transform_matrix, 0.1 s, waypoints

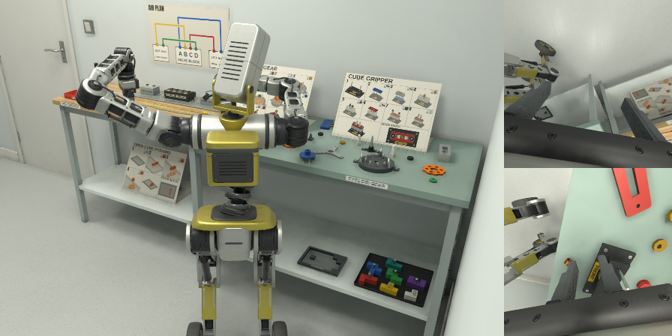R 417 33 83, 0 -10 -99, 100 3 0, 32. L 285 425 208, 0 0 -100, 91 41 0, 110. Base. Camera -1481 -48 778, 90 -1 -43, -1 -100 0
right matrix: -0.028 1.000 -0.002 0.417 0.994 0.028 -0.103 0.033 -0.103 -0.005 -0.995 0.083; gripper: 0.032
left matrix: -0.414 0.910 0.003 0.285 0.910 0.414 0.001 0.425 0.000 0.003 -1.000 0.208; gripper: 0.110
base: 0.000 0.000 0.000

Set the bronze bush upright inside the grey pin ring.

right matrix: 0.438 0.893 -0.106 0.392 0.870 -0.451 -0.200 0.016 -0.226 -0.004 -0.974 0.079
left matrix: -0.414 0.910 0.003 0.285 0.910 0.414 0.001 0.424 0.000 0.003 -1.000 0.207
base: 0.000 -0.001 0.000
